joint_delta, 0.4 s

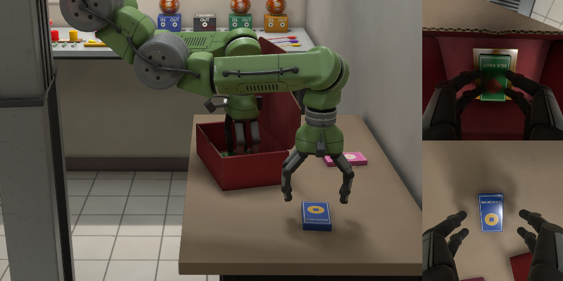R joints 14 -8 46 57 141 117 -41, 483 -299 61, 0 0 -100, -98 20 0, 93, tips 18 -53 147, 18 55 147, -18 55 147, -18 -55 147. L joints -37 -15 37 74 139 119 96, 372 -20 43, 1 0 -100, -16 99 0, 39, tips 18 28 145, 18 -26 145, -18 -27 145, -18 31 146. Torso joints 792. Base. Camera 150 -1457 625, 10 93 -36, 99 -10 0

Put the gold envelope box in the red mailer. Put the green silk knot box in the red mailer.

R500528438481542420541490t500503500i500492500m500492500r500508500 L502486518512487528483535t500518501i500483501m500483501r500515501 B500500500
